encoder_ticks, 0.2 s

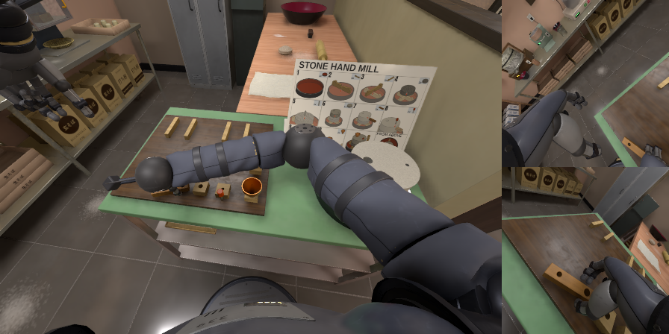R joints 77 -9 -95 87 -139 88 -87, 467 182 35, 0 0 -100, 99 10 0, 38, tips 15 20 124, 23 73 125, 6 73 125, -10 40 66, -22 39 60. L joints 138 51 -121 101 -84 104 -72, 494 326 302, -10 -18 -98, -35 -92 20, 81, tips 15 1 124, 24 -95 126, 6 -95 125, -10 -40 66, -21 -39 60. Torso joints 625. Base. Head -7 52. Camera 125 -9 530, 62 -7 -78, -12 -99 0
2928,1943,968,3041,462,3051,1062,38,15,20,124,23,73,125,6,73,125,-10,40,66,-22,39,60,3622,2623,674,3196,1095,3232,1228,81,15,1,124,24,-95,126,6,-95,125,-10,-40,66,-21,-39,60,625,0,0,2048,1970,2636

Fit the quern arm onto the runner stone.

2919,1943,964,3037,452,3047,1063,31,15,24,124,23,69,125,6,68,125,-10,40,66,-22,39,60,3622,2623,674,3196,1095,3232,1228,81,15,1,124,24,-95,125,6,-95,125,-10,-40,65,-21,-39,60,625,0,0,2048,1970,2636
